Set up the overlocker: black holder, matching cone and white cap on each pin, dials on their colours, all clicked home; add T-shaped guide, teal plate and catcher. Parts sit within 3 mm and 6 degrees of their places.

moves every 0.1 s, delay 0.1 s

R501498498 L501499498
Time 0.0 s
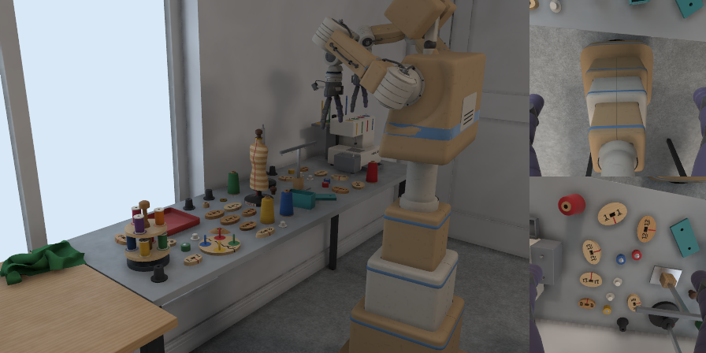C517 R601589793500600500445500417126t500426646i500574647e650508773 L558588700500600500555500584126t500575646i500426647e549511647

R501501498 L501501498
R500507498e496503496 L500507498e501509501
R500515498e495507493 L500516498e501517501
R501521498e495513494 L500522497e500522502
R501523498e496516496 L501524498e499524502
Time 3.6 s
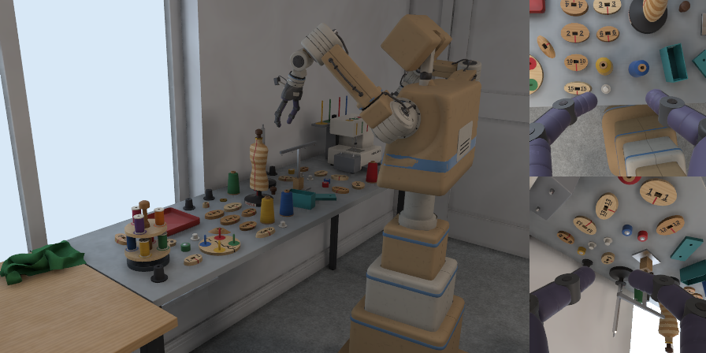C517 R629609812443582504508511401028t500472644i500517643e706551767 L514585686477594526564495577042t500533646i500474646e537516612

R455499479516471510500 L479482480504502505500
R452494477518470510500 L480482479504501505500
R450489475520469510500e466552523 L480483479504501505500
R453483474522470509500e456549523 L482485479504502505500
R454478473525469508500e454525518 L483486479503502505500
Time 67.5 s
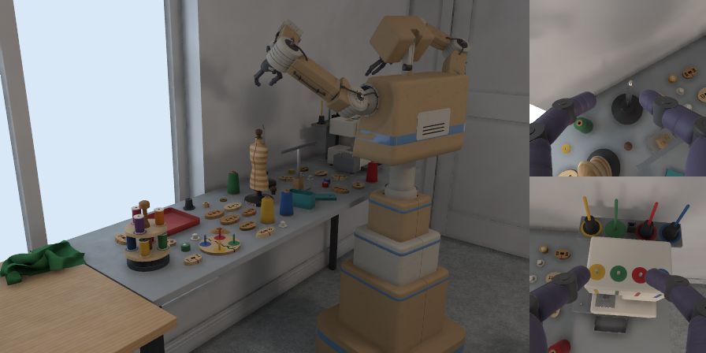C517 R623560865445571544562500579047t500468646i500532647e713531826 L495562770474570566593500537037t500527646i500473646e514527677

B480551538
B482547535
B483543532
B485540529
B488534525
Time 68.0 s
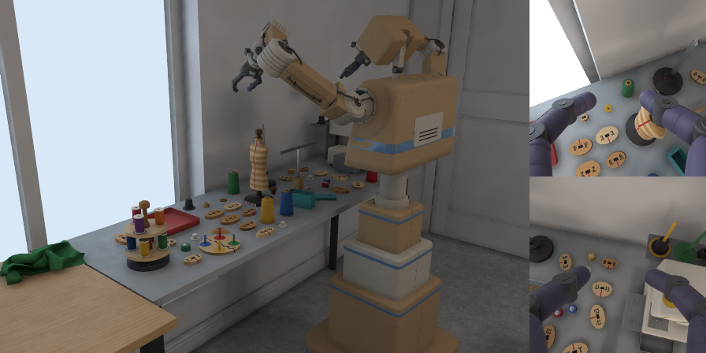C517 R589560838439571536551500586047t500468646i500532647e683531811 L475562726465570562587500549037t500527646i500473646e507526635

B490527520
B492520514
B495513510
B498506505
B500505504
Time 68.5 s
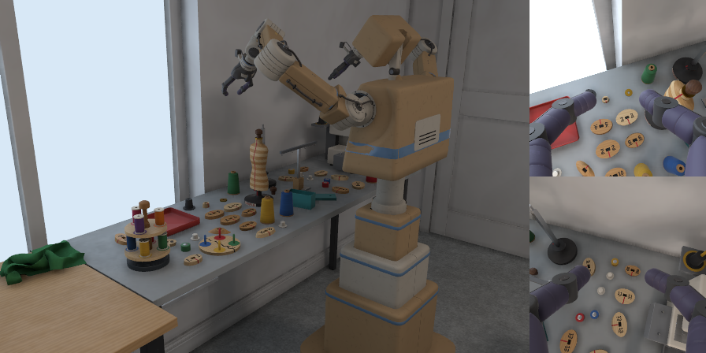C517 R575560824437571532545499589047t500468646i500532647e668531802 L468562706461570560584500555037t500527646i500473646e505526614

B502511507
B504520514
B506529521
B507538528
B507545533
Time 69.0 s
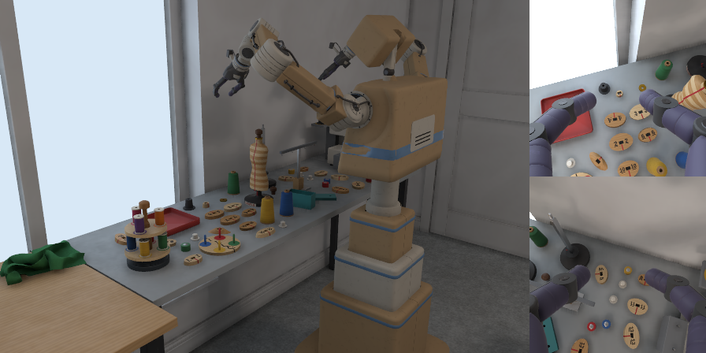C517 R559560816435571529540500592047t500468646i500532647e656530799 L459562692458571557581500559037t500527646i500473646e501527604

B508551538
B509557542
B510563546
B510565548
B510568550
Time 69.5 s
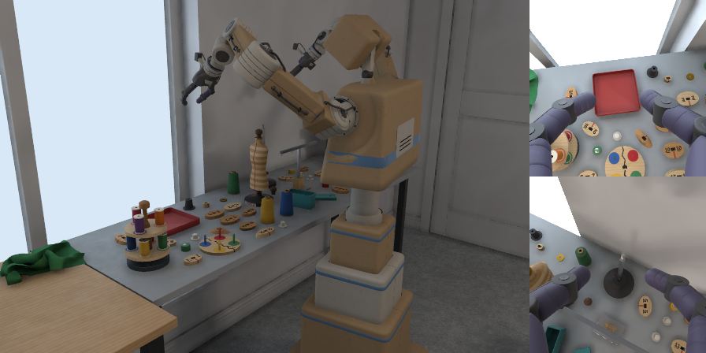C517 R516560786432571518526500597047t500468646i500532647e616530785 L436562648450571550571500571037t500527646i500473646e493527569

B510568550
B510567549
B510564547
B509562546
B509556541
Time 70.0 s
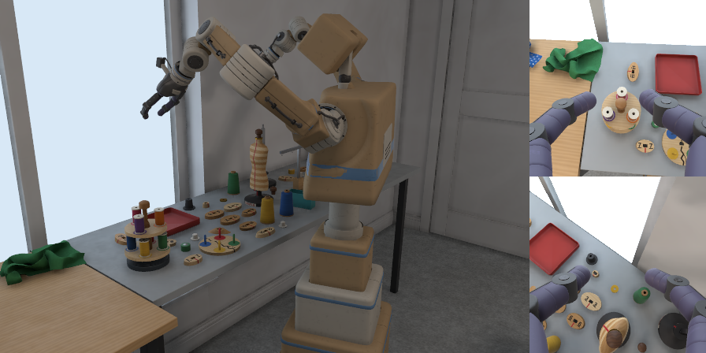C517 R471560741430571505507500600047t500468646i500532647e570531759 L419562590441570540556500583037t500527646i500473646e489527523

B508551537
B507542531
B506535526
B504527520
B503518514
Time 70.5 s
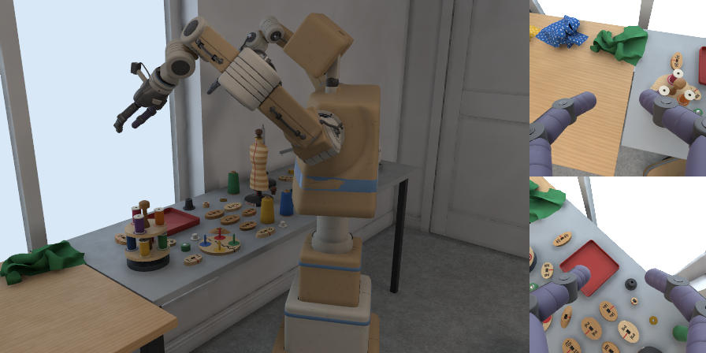C517 R447560707429571497495500600047t500468646i500532647e541531735 L413562551437570532545500589037t500527646i500473646e491526491

B502508506
hold
hold
hold
hold
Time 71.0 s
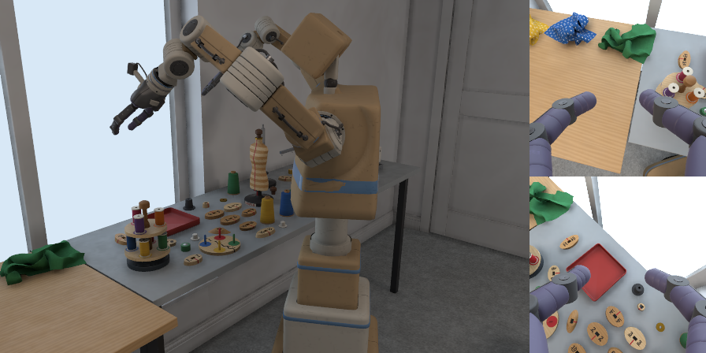C517 R444560703429571495493500600047t500468646i500532647e535531731 L413562546436571531544500590037t500527646i500473646e492526485

hold
hold
hold
R499511503500501500500
R497525505500503499500e497508504
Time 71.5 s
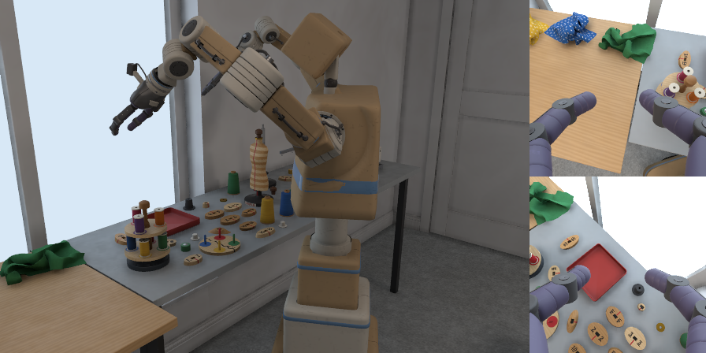C517 R444560702429571496493500600047t500468646i500532647e535531730 L413562546436571531544500590037t500527646i500473646e492527485

R495538507500505498500e495512505
R493546508500506497500e492516506
R492550509500507497500e489518505
R492551510500507497500e487517503
R493551510500508497500
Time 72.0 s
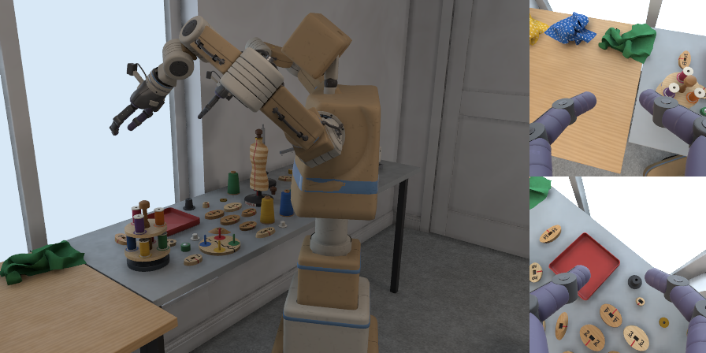C517 R439585707433574503504499600047t500468646i500532647e532538733 L413562546436571531544500590037t500527646i500473646e492527485

R493549509499508497500
R493550509499508497500
R493550510500508497500
R492550510500509497500
R492549509499508497500
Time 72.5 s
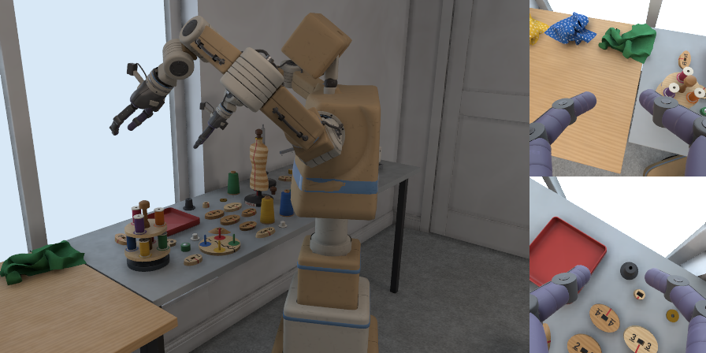C517 R435614713439578512520500598047t500468646i500532647e523548733 L413562546436571531544500590037t500527646i500473646e492526485

R492550510499508497500
R492551510499508497500e478521490
R492550510499508497500
R492549510499508497500
R492548509499507498500
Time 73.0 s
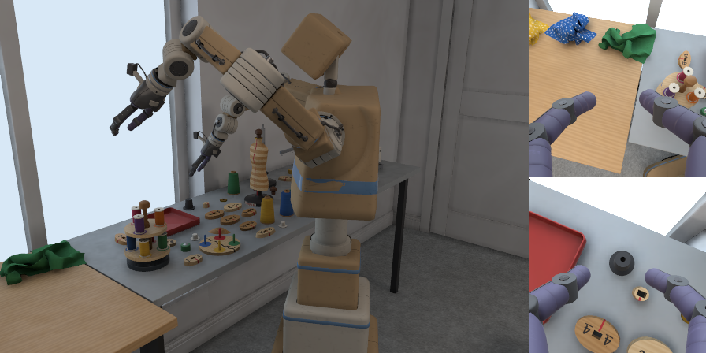C517 R430640718447582519533500594047t500468646i500532647e512560729 L413562546436570531544500590037t500527646i500473646e492527485

R492547509499506498500
R493540508499505499500
R495530506499503499500
R498515503
R500502501
